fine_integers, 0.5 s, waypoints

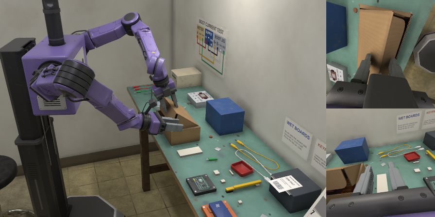R 527 -210 154, 92 27 -29, 28 -96 1, 36. L 510 -10 135, 29 8 -95, -92 -26 -30, 43. Base. Camera 444 -1313 779, 2 89 -45, 100 -3 -1
52696,-21020,15406,-23734,-3536,-17669,3617,50966,-984,13479,-23068,17425,-2727,4323,0,0,0

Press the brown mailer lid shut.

52808,-20996,15333,-23747,-3513,-17668,3617,49886,-1326,10915,-21276,16122,-4574,4030,1,0,-2
